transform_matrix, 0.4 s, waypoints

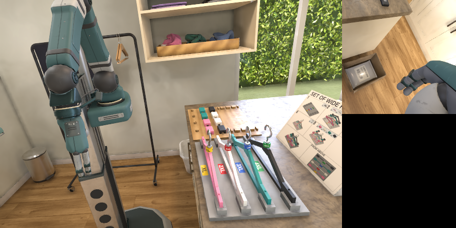R -2 -421 285, -12 38 -92, 10 -91 -39, 83, tips 15 -2 124, 21 95 125, 4 96 125. Base. Camera 169 -946 603, 18 90 -39, 97 -24 -10
matrix: 0.988 0.097 -0.121 -0.002 0.136 -0.915 0.380 -0.421 -0.074 -0.392 -0.917 0.285; gripper: 0.083; thumb: 0.015 -0.002 0.124; index: 0.021 0.095 0.125; middle: 0.004 0.096 0.125
base: 0.000 0.000 0.000

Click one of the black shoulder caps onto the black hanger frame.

matrix: 0.960 0.233 -0.153 0.091 0.270 -0.912 0.307 -0.363 -0.068 -0.337 -0.939 0.281; gripper: 0.060; thumb: 0.015 0.010 0.124; index: 0.021 0.084 0.126; middle: 0.004 0.083 0.125
